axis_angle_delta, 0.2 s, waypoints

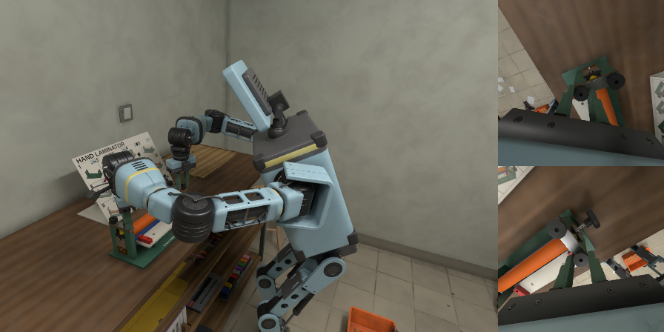R 475 -25 158, -1 0 -100, -70 -72 0, 26. L 591 251 158, 0 0 -100, 53 -85 0, 26. Base. Camera 226 1009 719, -2 -91 -41, -100 0 5

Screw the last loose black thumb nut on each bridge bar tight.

right rotation: -0.62 0.02 -0.78 0.1; gripper: 3.7
left position: -0.1 0.0 0.0; gripper: 4.1
base: 0.0 0.0 0.0
